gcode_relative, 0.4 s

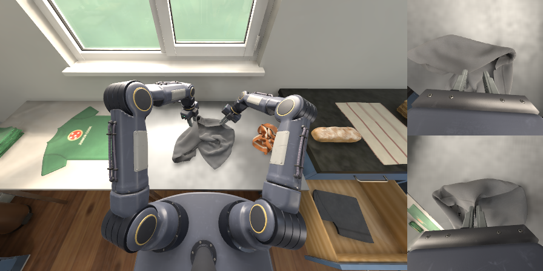R 619 -120 434, 0 50 -87, -43 -78 -45, 6. L 577 65 489, 0 -8 -100, 87 -48 4, 36. Base. Head 0 55. Camera 47 -1 1111, 57 0 -82, 0 -100 0

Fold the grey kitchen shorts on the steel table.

T1 G91 G1 X0.0 Y0.0 Z0.0 A0.0 B0.0 C0.0 S7.3
T2 G91 G1 X15.7 Y-23.8 Z-27.7 A0.4 B1.4 C13.2 S36.5
